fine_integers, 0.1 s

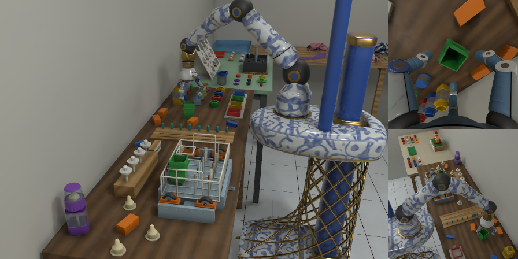R 554 -149 105, 1 0 -100, 97 26 1, 90, tips 0 -52 146, 46 27 146, -46 26 146. Base. Camera 109 1486 686, 23 -88 -41, -97 -24 -1
55354,-14882,10477,19148,24872,103,8960,0,-5239,14634,4608,2670,14626,-4568,2642,14634,0,0,0

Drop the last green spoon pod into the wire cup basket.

55361,-14877,10059,19150,24870,104,8724,0,-4999,14634,4372,2530,14626,-4330,2503,14634,6,2,1
